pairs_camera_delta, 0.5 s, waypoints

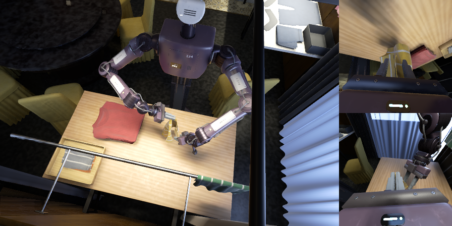R 22 29 1219, 85 30 43, -3 85 -53, 3. L 60 162 1328, -49 1 87, -84 27 -47, 38. Base. Camera 2265, 4 -45 -89

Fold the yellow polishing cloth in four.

R: position x=+0 y=+0 z=+0 grip=+2 | L: position x=-16 y=-7 z=+34 rotation rx=+0.1 ry=+0.0 rz=+0.0 grip=-8
